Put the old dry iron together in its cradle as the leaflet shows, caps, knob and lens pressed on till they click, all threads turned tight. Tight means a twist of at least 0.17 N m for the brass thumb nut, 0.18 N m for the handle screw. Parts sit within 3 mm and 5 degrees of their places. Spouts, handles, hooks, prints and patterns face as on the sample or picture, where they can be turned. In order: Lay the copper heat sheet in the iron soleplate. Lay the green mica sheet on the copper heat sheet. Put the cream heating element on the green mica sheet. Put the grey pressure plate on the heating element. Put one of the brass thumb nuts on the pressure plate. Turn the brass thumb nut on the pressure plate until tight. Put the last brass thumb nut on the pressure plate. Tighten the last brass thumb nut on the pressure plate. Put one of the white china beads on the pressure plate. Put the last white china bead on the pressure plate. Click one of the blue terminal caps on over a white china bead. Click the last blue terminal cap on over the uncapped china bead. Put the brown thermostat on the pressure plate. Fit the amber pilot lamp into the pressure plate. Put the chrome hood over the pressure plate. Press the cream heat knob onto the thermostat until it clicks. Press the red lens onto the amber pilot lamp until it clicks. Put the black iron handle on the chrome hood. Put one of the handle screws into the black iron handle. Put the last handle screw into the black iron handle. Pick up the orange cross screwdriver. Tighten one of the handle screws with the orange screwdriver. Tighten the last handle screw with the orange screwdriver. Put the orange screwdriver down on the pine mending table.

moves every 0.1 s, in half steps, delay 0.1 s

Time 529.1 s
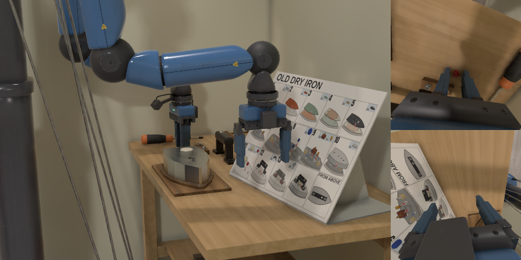C513 R536603600500600501404500473094e456542598 L487626731500600500461500592029e418542701

hold
L500498500500500500471
hold
L500500500
hold
hold
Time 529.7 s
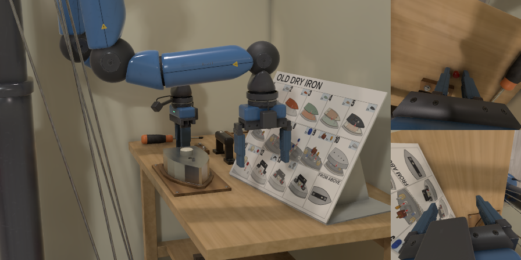C513 R536603600500600501404500473094e456542598 L487626731500600500461500592025e418542701

hold
hold
hold
L500488500
L499474494500498500500
L502466471500490500500
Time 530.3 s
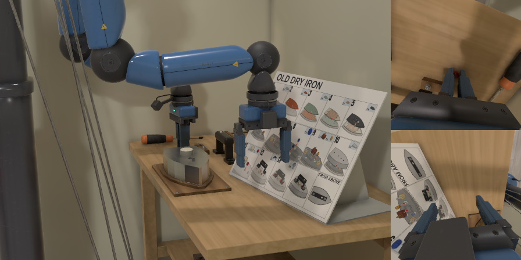C513 R536603600500600501404500473094e456542598 L487625731500600500461500592015e417542701

L504464448500482500500
L505468436500474500500
L506472432500468500500
L507474430500464500500
L507476430498464499500
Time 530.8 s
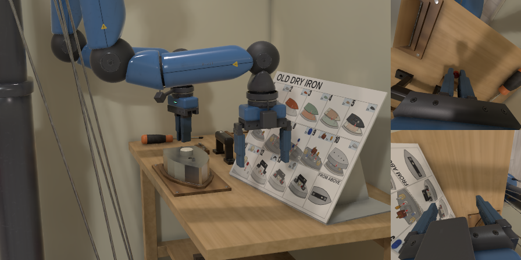C513 R536603600500600501404500473094e456542598 L489616715500600501441499581015e412542700

L507478430498464499500
L506478429497464500500
L507478428497464500500
L508478429500464500500
L509478429500464500500
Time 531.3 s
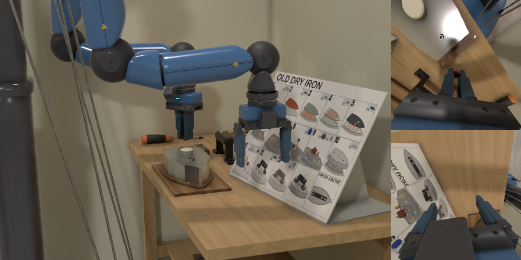C513 R536603600500600501404500473094e456542598 L491610695500600500417500556015e411542702

L506480429497464500500
L506480429497462500500
L508478429500462500500
L507480428500464500500
L506482429498464499500
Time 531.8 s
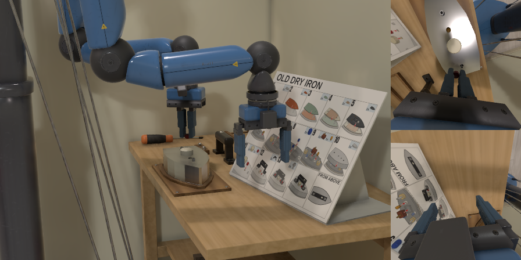C513 R536603600500600501404500473094e456542598 L493604675500600501403500524015e417542703

L507484428497464500500
L507488428499466502500
L506502432500470500500
L504514441500476500500
L502522467500486500500
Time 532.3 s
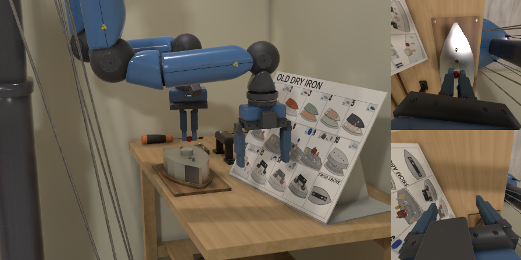C513 R536603600500600501404500473094e456542598 L494602656500600501400500493015e425542698

L502524491
L499516502
hold
hold
hold
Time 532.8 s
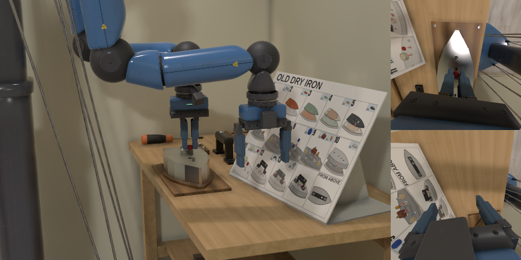C513 R536603600500600501404500473094e456542598 L494606653500600500401500489015e428542697

hold
hold
hold
L500512500
L500522500
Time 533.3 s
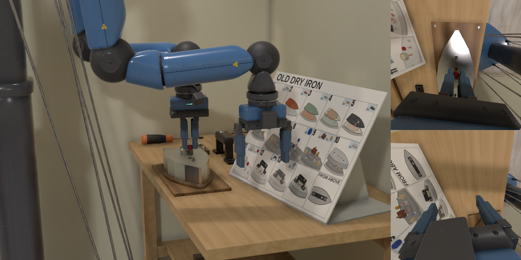C513 R536603600500600501404500473094e456542598 L495606653500600501401500489015e428542697

L501522498
L501516498
L501510498
L500508500
L498506499
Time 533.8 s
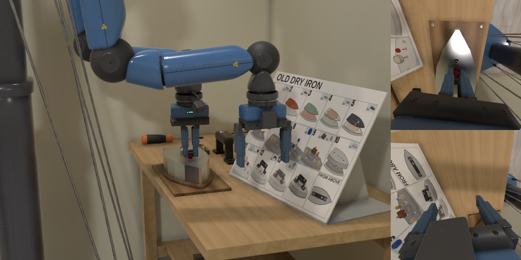C513 R536603600500600501404500473094e456542598 L495611653500600501401500489015e428542696

L498506499
L501504498497500500500
hold
L501504498500500500500
hold
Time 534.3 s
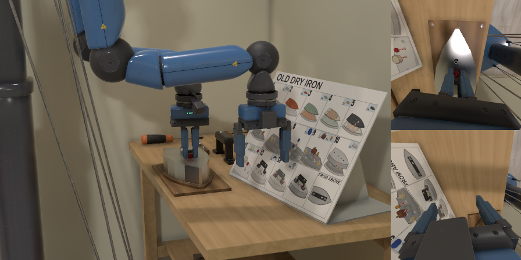C513 R536603600500600501404500473094e456542598 L495612653500600500401500489015e428542696

hold
L500508497
L500512497
L500516500
L500520500
L500522500
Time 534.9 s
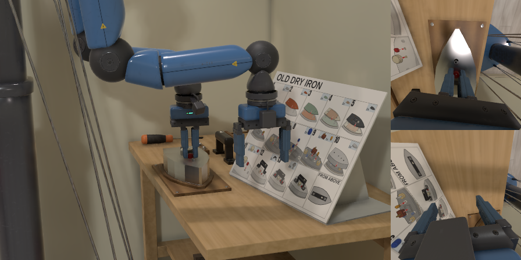C513 R536602600500600501404501473094e456542598 L495612653500600500401500489015e428542696

hold
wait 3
L500508497
L498502499
L500498500
L501494498
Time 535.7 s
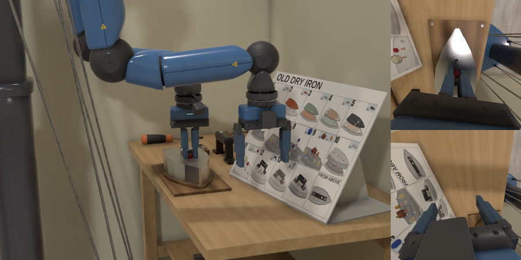C513 R536603600500600501404500473094e456542598 L495612653500600500401500489015e428542696

hold
hold
hold
hold
hold
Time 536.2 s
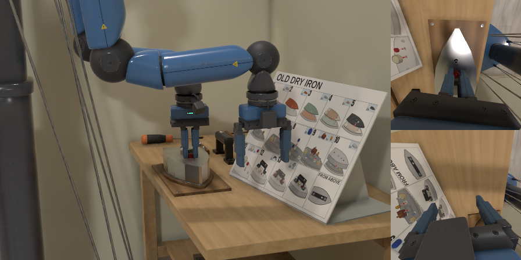C513 R536603600500600501404500473094e456542598 L495612653500600500401500489015e428542696

hold
hold
L498498499
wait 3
L501502498
L501504498
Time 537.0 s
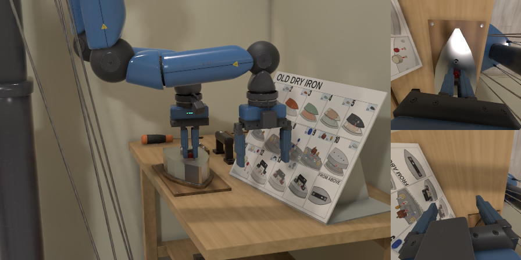C513 R536603600500600501404500473094e456542598 L495612653500600500401500489015e428542696

hold
hold
L498500499500500500511
hold
hold
L500500500
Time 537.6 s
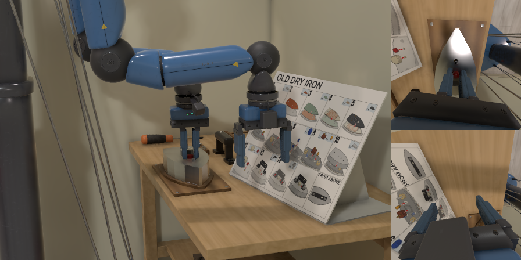C513 R536603600500600501404500473094e456542598 L495612653500600500401500489026e428542696

L500500500
hold
hold
L500488500
L500472503
L506450515500498500500
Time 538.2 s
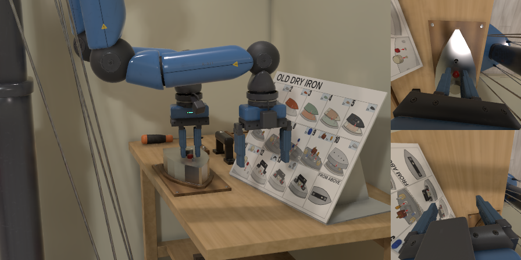C513 R536603600500600501404500473094e456542598 L495609653500600500401500489026e428542696

L514436531500496500500
L525446556500494500500
L535466579500494500516
L543484590500492500500
L543498592502492501500
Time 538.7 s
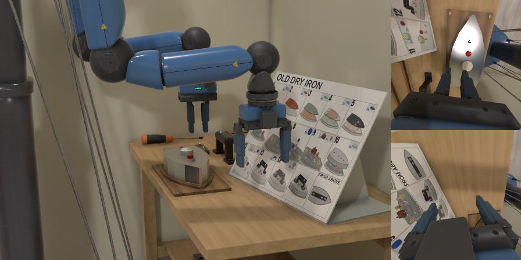C513 R536603600500600501404500473094e456542598 L501598668500600499401500484026e427542698

L545506594502492501500
L543512592501492498500
L543516592501494498500
L541518591503494500500
L538524586501494498500
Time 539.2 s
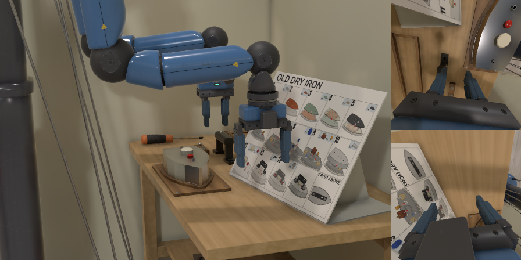C513 R536603600500600501404500473094e456542598 L513600693500600499403500477042e432542700

L531528576500494500500
L517526550
L506522525
L498512509
L499502502
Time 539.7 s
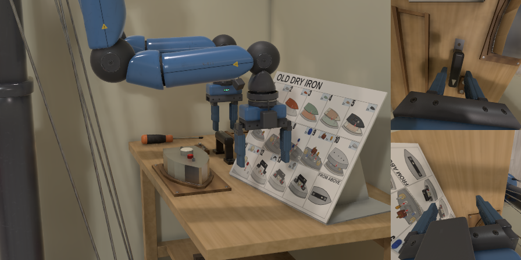C513 R536603600500600501404500473094e456542598 L518607708499600499404499474042e439540703

hold
hold
hold
hold
hold
hold
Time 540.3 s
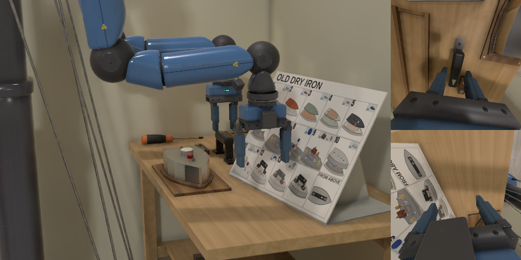C513 R536603600500600501404500473094e456542598 L518607708500600500403500474042e439540703

L500508500
L500518500
L499530502
L502536501
L500532500
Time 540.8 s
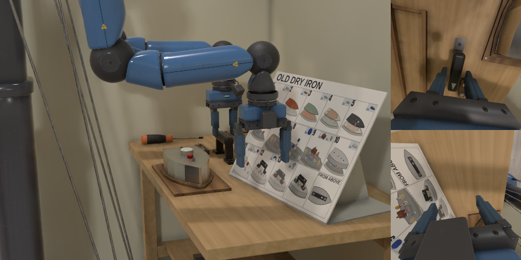C513 R536603600500600501404500473094e456542598 L518612708500600500403500474042e439540703

L500522500
hold
hold
L498500499500500500460
L498500499500500500460
